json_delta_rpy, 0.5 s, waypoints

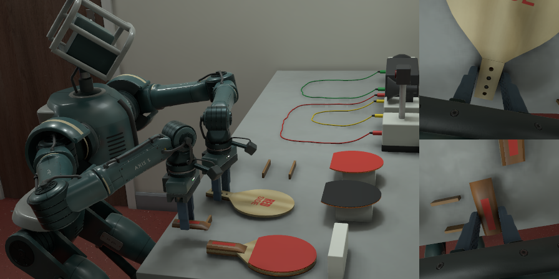R 404 -292 50, 0 0 -100, 4 -100 0, 30. L 423 -71 19, -2 2 -100, -21 -98 -1, 37. Base. Camera 871 -1484 723, -30 89 -35, 95 29 -7

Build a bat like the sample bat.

{"right": {"position": {"x": 0.2, "y": 0.0, "z": 0.3}, "grip": 0.00}, "left": {"position": {"x": 6.2, "y": -2.0, "z": 38.9}, "rotation": {"roll": -1.2, "pitch": 0.2, "yaw": 1.9}, "grip": 0.46}}
